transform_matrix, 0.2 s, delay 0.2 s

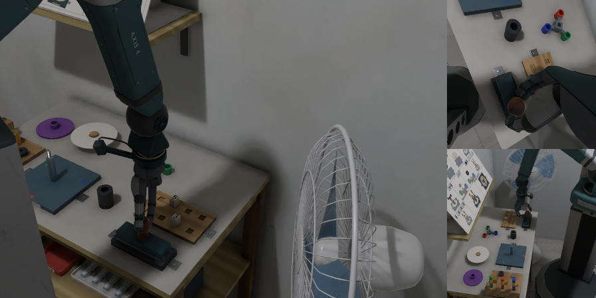R 117 -369 79, -45 40 -80, 60 -53 -60, 44, tips 15 17 124, 24 76 125, 6 76 125. Camera -525 -35 785, 62 -52 -59, -62 -79 4
matrix: 0.665 0.597 -0.450 0.117 0.747 -0.530 0.401 -0.369 0.001 -0.602 -0.798 0.079; gripper: 0.044; thumb: 0.015 0.017 0.124; index: 0.024 0.076 0.125; middle: 0.006 0.076 0.125

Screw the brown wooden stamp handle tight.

matrix: -0.244 0.774 -0.584 0.118 0.970 0.195 -0.147 -0.366 0.000 -0.602 -0.799 0.079; index: 0.024 0.076 0.126
